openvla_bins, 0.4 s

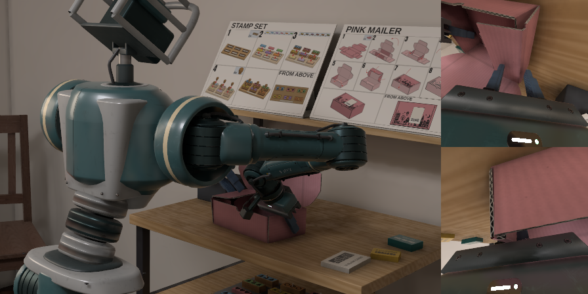R 185 208 1856, 44 72 53, -64 -16 75, 9. L 42 118 2004, 62 78 4, -40 27 88, 42. Base. Camera 567, 2 -98 -18

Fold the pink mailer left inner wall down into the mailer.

128 128 128 128 128 128 19 135 145 125 170 105 133 74 128 128 128
